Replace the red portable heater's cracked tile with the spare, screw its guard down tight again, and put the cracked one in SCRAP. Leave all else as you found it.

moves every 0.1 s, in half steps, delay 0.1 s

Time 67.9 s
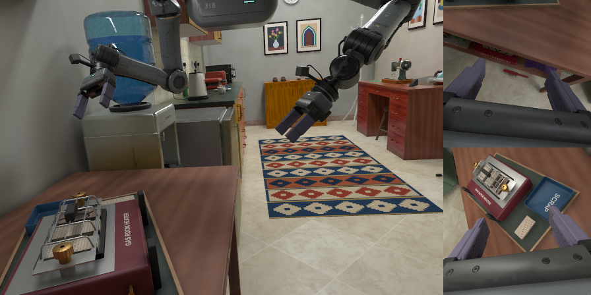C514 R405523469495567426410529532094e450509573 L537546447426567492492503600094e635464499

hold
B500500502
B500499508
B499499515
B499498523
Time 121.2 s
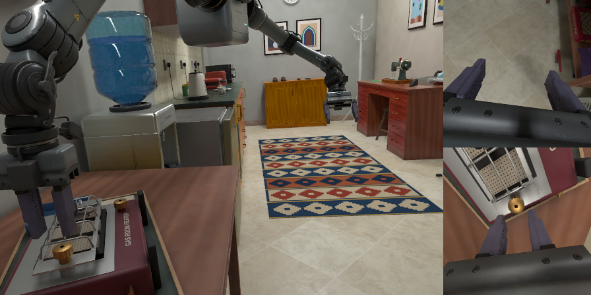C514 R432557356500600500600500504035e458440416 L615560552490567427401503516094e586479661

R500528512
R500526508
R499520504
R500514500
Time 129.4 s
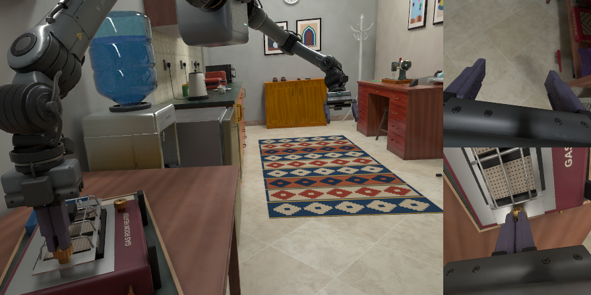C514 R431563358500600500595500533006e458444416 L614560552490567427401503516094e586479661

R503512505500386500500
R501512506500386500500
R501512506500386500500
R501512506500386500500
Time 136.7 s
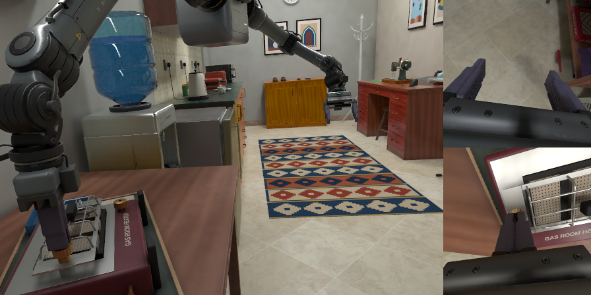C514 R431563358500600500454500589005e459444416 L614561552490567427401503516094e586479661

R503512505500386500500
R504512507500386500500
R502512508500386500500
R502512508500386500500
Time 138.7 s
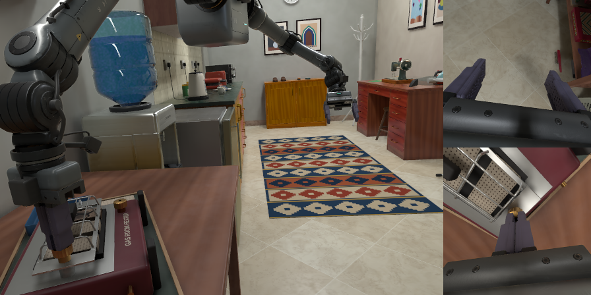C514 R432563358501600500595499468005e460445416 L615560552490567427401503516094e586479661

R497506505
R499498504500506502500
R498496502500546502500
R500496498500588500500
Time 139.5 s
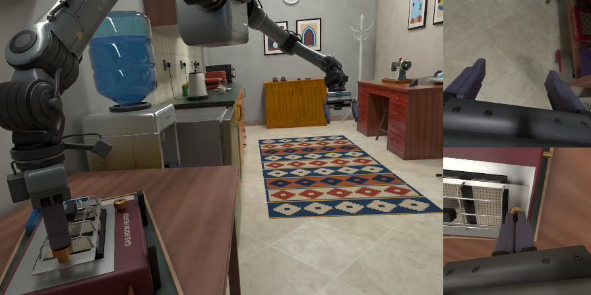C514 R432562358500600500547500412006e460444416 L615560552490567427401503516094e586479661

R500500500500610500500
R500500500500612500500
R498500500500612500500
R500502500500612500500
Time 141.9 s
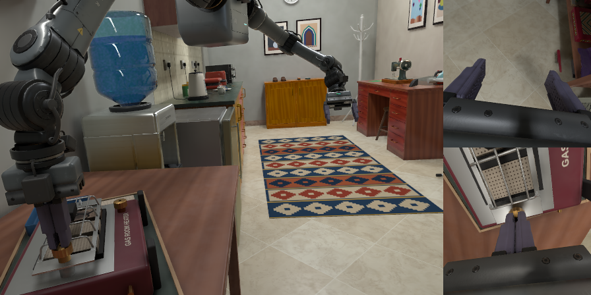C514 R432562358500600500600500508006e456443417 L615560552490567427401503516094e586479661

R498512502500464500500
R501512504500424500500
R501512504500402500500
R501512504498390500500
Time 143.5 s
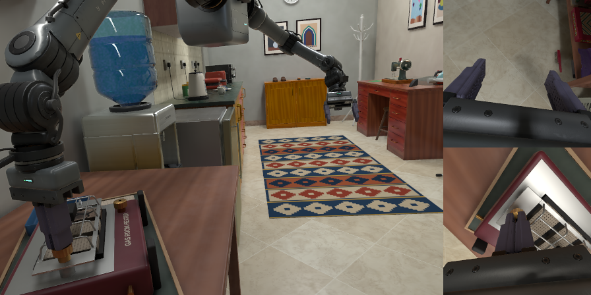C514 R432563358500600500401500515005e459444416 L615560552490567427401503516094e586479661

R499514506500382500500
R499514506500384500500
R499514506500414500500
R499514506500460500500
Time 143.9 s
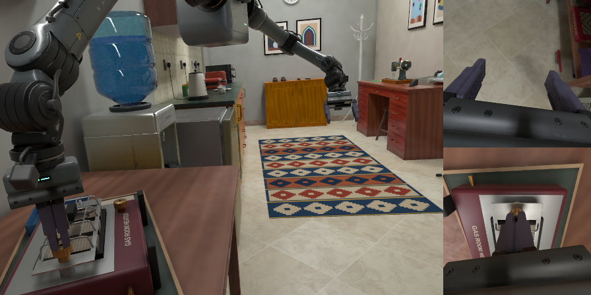C514 R432563358500600500423500436005e459444416 L615560552490567427401503516094e586479661

hold
hold
R499502504500498500530
R500492502500504500500
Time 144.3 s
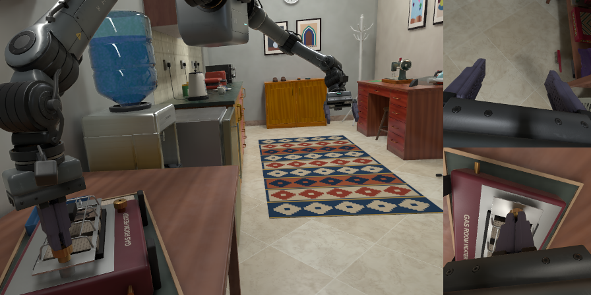C514 R432563358500600500429500430005e459444416 L615560552490567427401503516094e586479661

R502490500500534500500
R502492498500566500500
R500498500500582500500
R500500500500578500500
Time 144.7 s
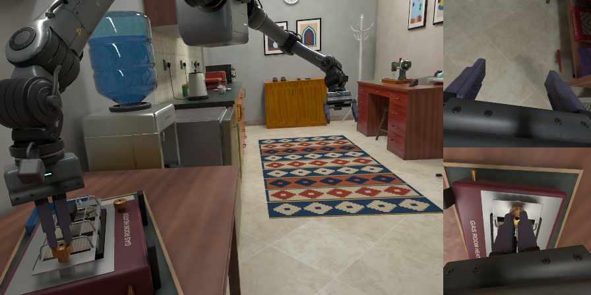C514 R432561358500600500410500457024e459442416 L615560552490567427401503516094e586479661

R500500500500548500500
hold
hold
R500502500500500500500
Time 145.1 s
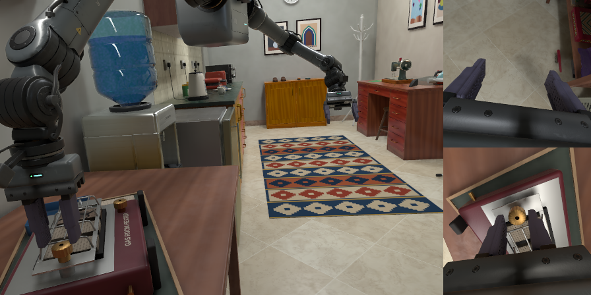C514 R432561358500600500401500485035e458442416 L615560552490567427401503516094e586479661

hold
hold
R500508500
R500516500
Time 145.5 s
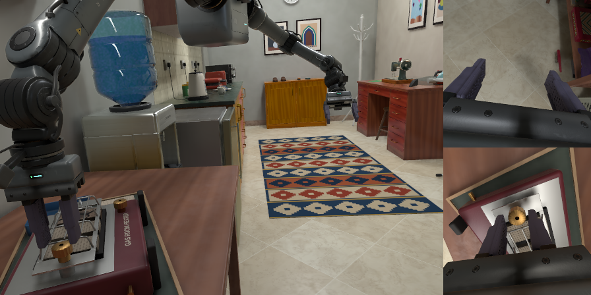C514 R432561358500600500401500485035e458442416 L615560552490567427401503516094e586479661

R500520502
R500516500
R500510500
hold
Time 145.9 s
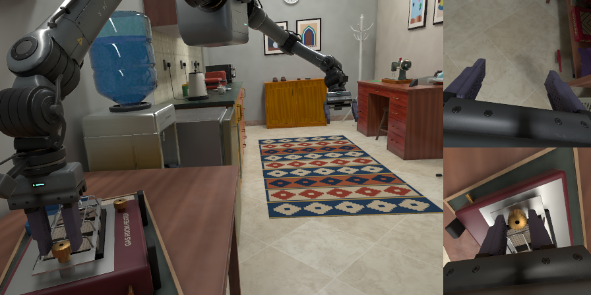C514 R432565358500600500401500485035e459447416 L615560552490567427401503516094e586479661

R500500500
hold
R500500500500500500482
R500500500
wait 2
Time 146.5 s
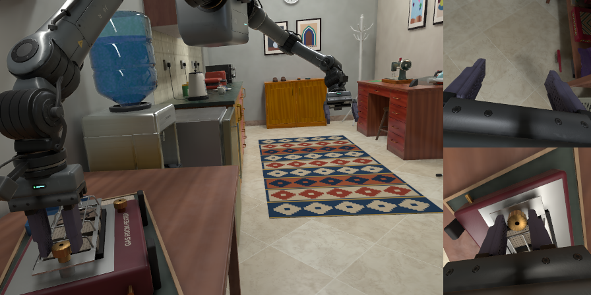C514 R432565358500600500401500485035e459447416 L615560552490567427401503516094e586479661

hold
hold
R500500500500498500500
R500500500500484500500
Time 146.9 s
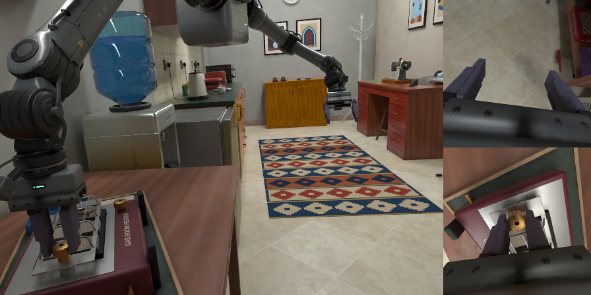C514 R432565358500600500401500485028e459447416 L615560552490567427401503516094e586479661

R500500500500470500500
R500498500500464500500
R500496500500464500500
R500496500500464500500
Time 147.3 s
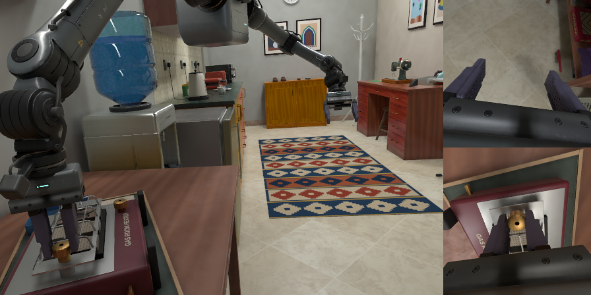C514 R432565358500600500408500461027e459447416 L615560552490567427401503516094e586479661

R500494500500466500500
R500494500500480500500
hold
hold
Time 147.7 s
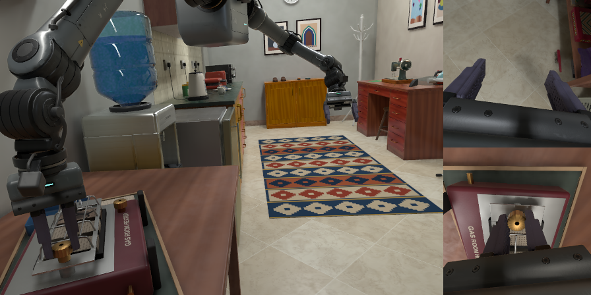C514 R432565358500600500415500447027e459446416 L614560552490567427401503516094e586479661

R500496500
R500500500
hold
R500500500500500500500
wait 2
R500500500500500500510
R500500500500500500508
hold
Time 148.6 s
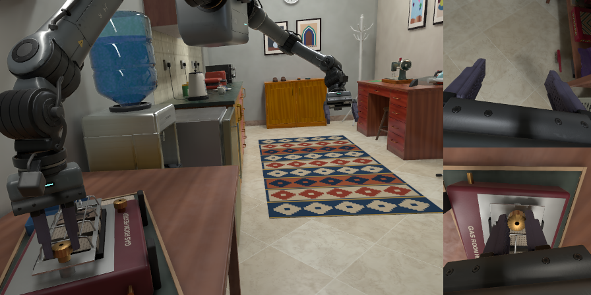C514 R432565358500600500415500447027e459447416 L615560552490567427401503516094e586479661

hold
hold
hold
R500492500
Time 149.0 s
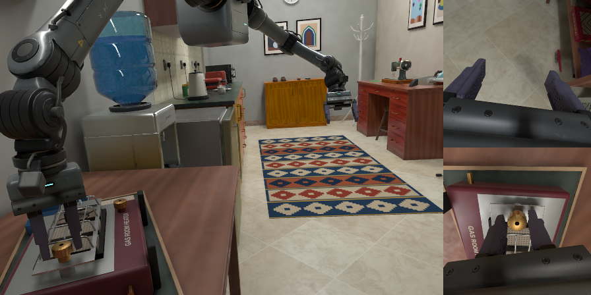C514 R432565358500600500415500447035e459447416 L615560552490567427401503516094e586479661

R500478500
R500474500
R500486500
hold
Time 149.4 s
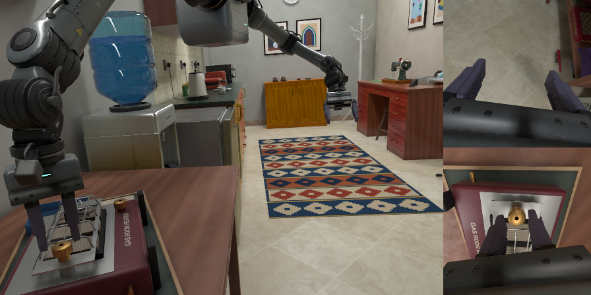C514 R432561358500600500415500447035e459442416 L614560552490567427401503516094e586479661

hold
hold
R500502498500500500473
R500506500500506500500
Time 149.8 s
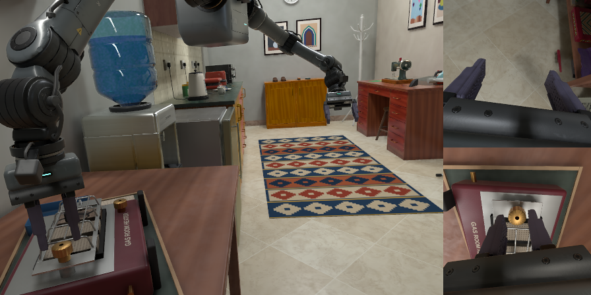C514 R432561358500600500415500447035e459442416 L615560552490567427401503516094e586479661

R500506500500544500500
R500502500500586500500
R500500500500604500500
R500500500500606500500
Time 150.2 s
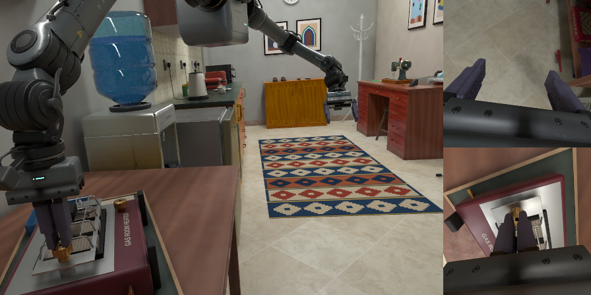C514 R432562358500600500401500487006e459443416 L615560552490567427401503516094e586479661

R500500500500606500500
R500500500500608500500
R500500500500608500500
R500500500500606500500e491498504 Le500500500
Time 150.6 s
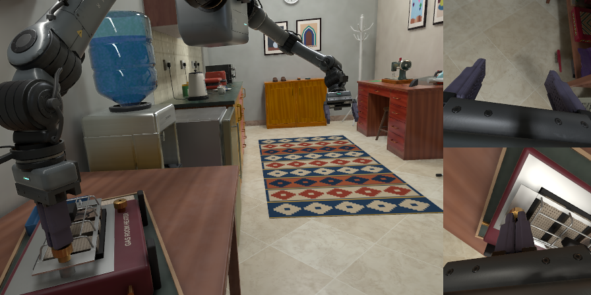C514 R432562358500600500423500563006e458443416 L615560552490567427401503516094e586479661

R500500500500606500500
R500500500500610500500
R498500500500608500500
R500500500500606500500
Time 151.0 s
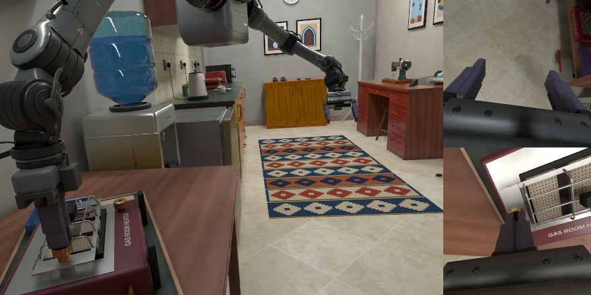C514 R432562358500600500493500600006e457442417 L615560552490567427401503516094e586479661

R500500500502606500500e504502497
R500500500502606500500
R500500500500606500500
R502500500500608500500e500496500
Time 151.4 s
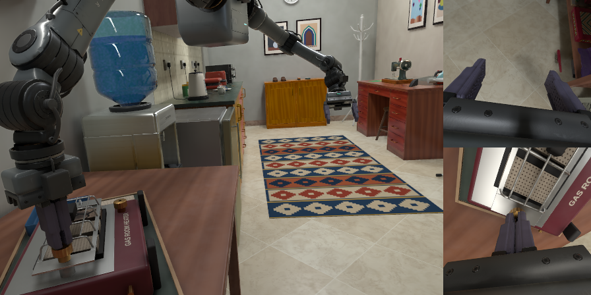C514 R432562358500600500575500566006e456443417 L615560552490567427401503516094e586479661

R500500500500608500500
R500502500500600500500
R500508502500560500500
R499514504500514500500
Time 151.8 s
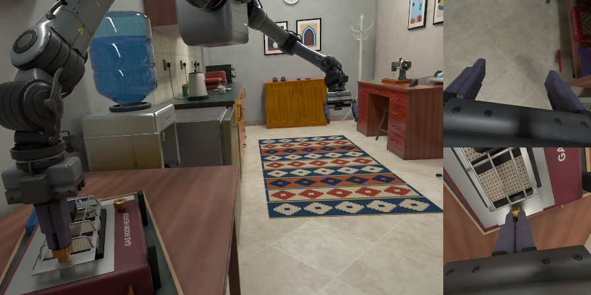C514 R432562358500600500600500508006e456443417 L615560552490567427401503516094e586479661

R499512504500460500500
R501512504500418500500
R501512506500398500500
R501512506500392500500
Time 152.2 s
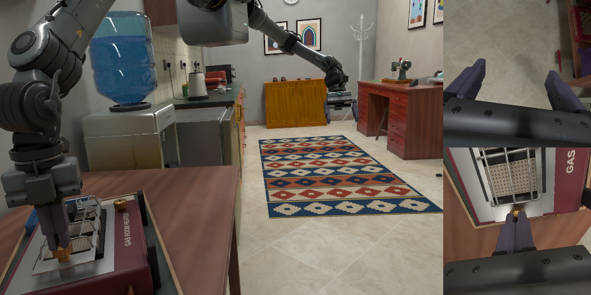C514 R431562358501600500590499543005e457444417 L615561552490567427401503516094e586479661

R501512506500390500500
R501512506498390500500
R499512506498390500500
R501512506500390500500
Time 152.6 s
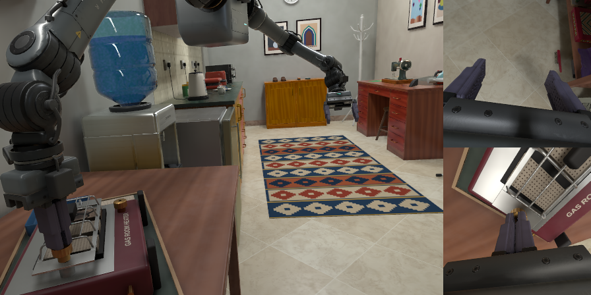C514 R431562358501600500531500595006e458444416 L614561552490567427401503516094e586479661

R501512506500390502500
R501512506500392502500
R501512506500390500500
R502512508500390500500
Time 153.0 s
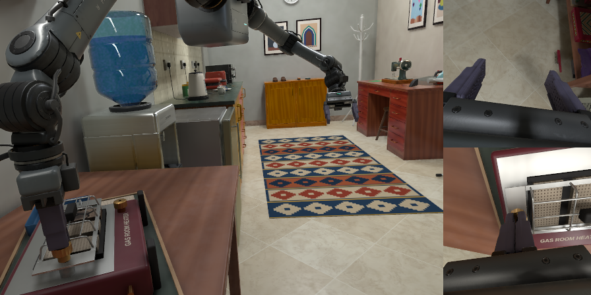C514 R431562358500600500453500588006e458444416 L614560552490567427401503516094e586479661

R502512508500390500500
R502512508500392500500
R502512508500390500500
R502512508500394502500
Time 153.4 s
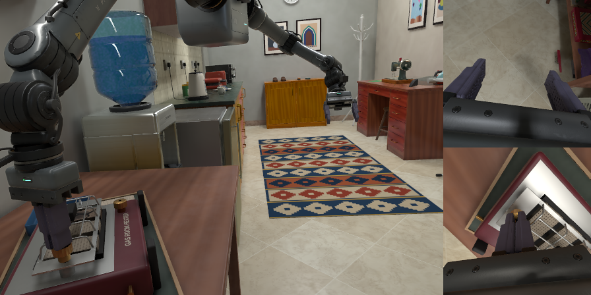C514 R431562358500600500401501516006e459444416 L615560552490567427401503516094e586479661

R502512508500432502500
R500512508502474500500
hold
hold
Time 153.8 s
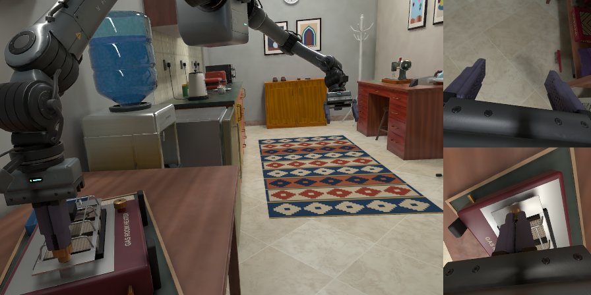C514 R431562358500600500401500486005e459444416 L615560552490567427401503516094e586479661

R501502506500498502530
R501492504
R502490500
hold
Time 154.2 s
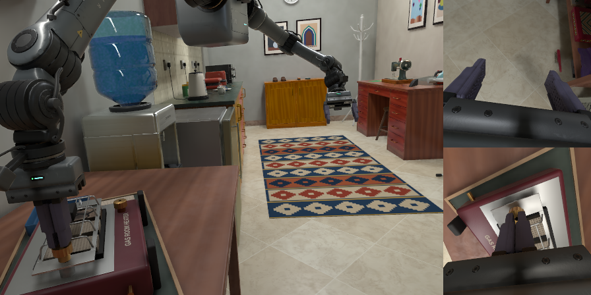C514 R432562359500600500401500486006e459443416 L615560553490567427401503516094e586479661

hold
hold
hold
hold
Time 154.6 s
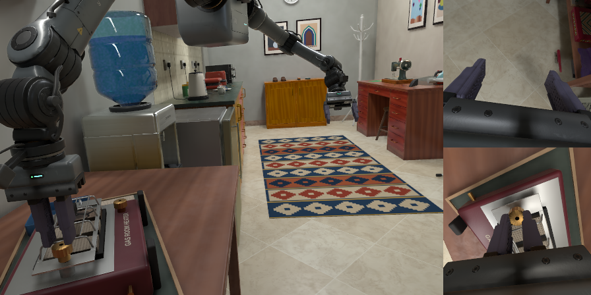C514 R432561358500600500401500485034e459442416 L615560552490567427401503516094e586479661

hold
hold
R500508502
R500516502
R500520502
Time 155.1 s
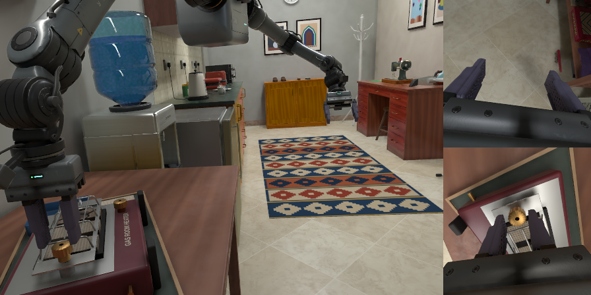C514 R432562358500600500401500485035e459444416 L615560552490567427401503516094e586479661

R500516500
R498508498
R498504500
hold
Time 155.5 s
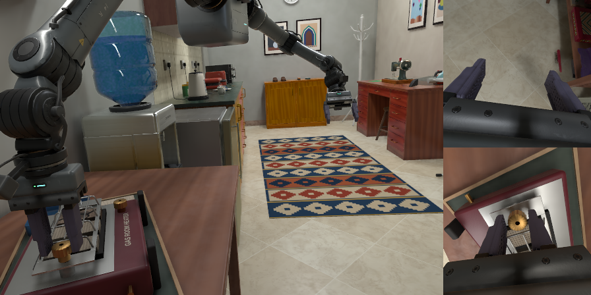C514 R432565358500600500401500485035e459446416 L615560552490567427401503516094e586479661

hold
R500500500500500498482
hold
R500500500
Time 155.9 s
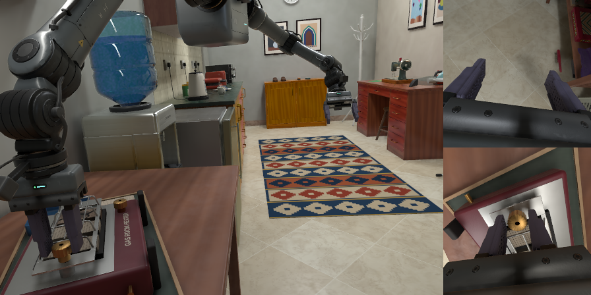C514 R432565358500600500401500485035e459447416 L615560552490567427401503516094e586479661

hold
hold
hold
R500498500500498500500
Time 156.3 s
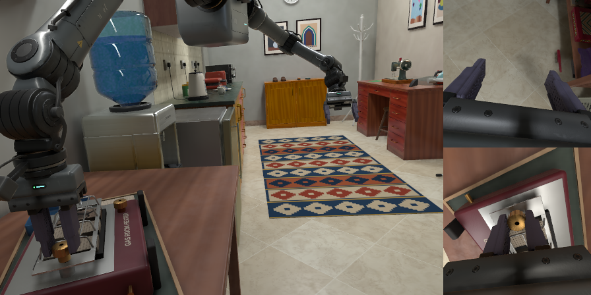C514 R432565358500600500401500485027e459447416 L615560552490567427401503516094e586479661

R500498500500484500500
R500498498500470500500
R500498498500464500500
R500498500500464500500
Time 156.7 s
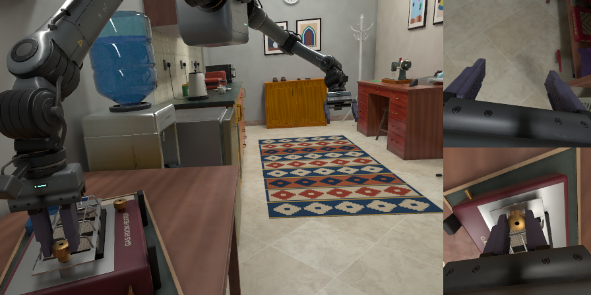C514 R432565358500600500403500474027e459447416 L615560552490567427401503516094e586479661

R500496500500464500500
R500496500500466500500
R500496500500480500500
hold
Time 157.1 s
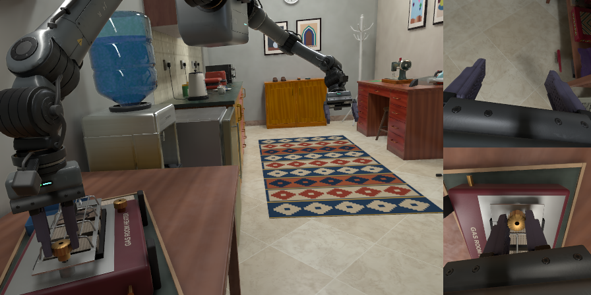C514 R432564358500600500414500449027e459446416 L615560552490567427401503516094e586479661

hold
hold
R500496500
R500490500
R505482503500502500500
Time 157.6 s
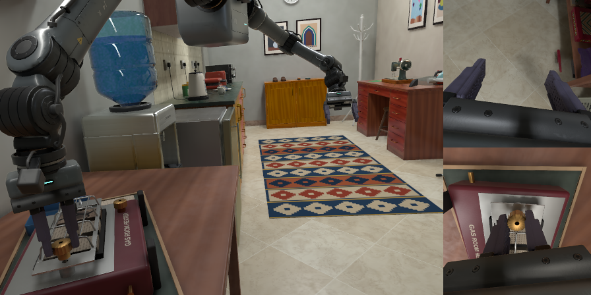C514 R432564359500600500416500447027e459445416 L615560552490567427401503516094e586479661

R512476510500504500500
R527478521500510500500
R545484531500518500500
R558492543500522500500
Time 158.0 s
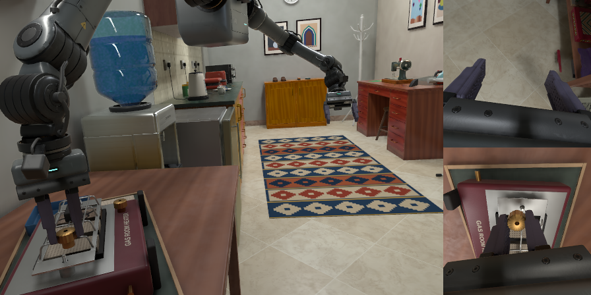C514 R436559362500600500412500452027e458434416 L614560552490567427401503516094e586479661

R563500546500522500500
R553514540502520500500
R539528529502516500500
R522542518
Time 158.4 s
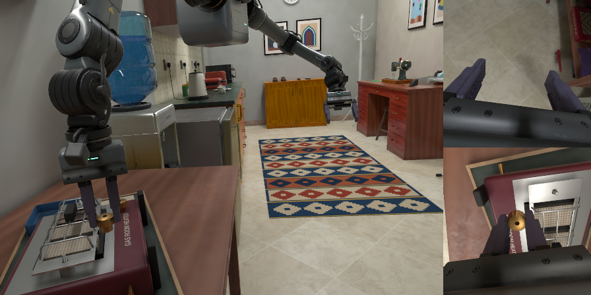C514 R448561371500600500406500466027e458429417 L615560552490567427401503516094e586479661

R509548506500502500500
R502544502
R500532500
R498518498
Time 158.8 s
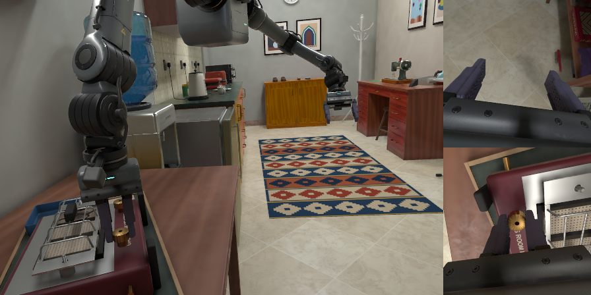C514 R450570373500600501405500468027e459436416 L615560552490567427401503516094e586479661

R498506498
R500502500
hold
hold
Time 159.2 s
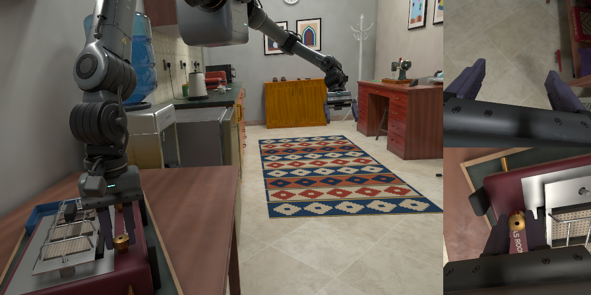C514 R450572372500600500405500468027e460438416 L615560552490567427401503516094e586479661

hold
R502504500
hold
hold
R500506502500500500511
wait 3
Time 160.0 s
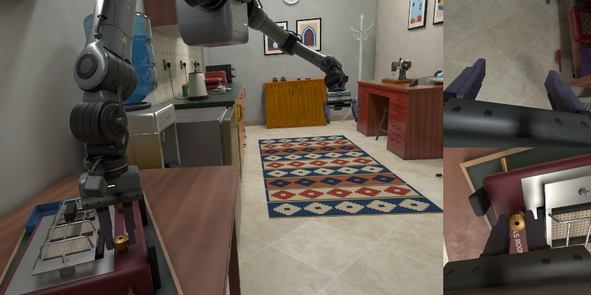C514 R450573373500600500405500468038e460439416 L615561552490567427401503516094e586479661

R500500500
R500490498
R500480498
R498466500
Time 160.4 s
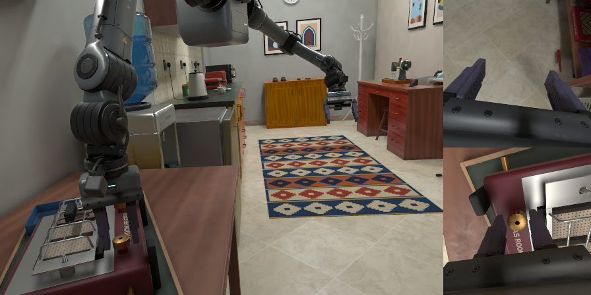C514 R450572373500600500405500468038e460438416 L615560552490567427401503516094e586479661

R495454503498500498500e484456510
R480450510491500498500
R461456518487500495500
R443466528480500494500
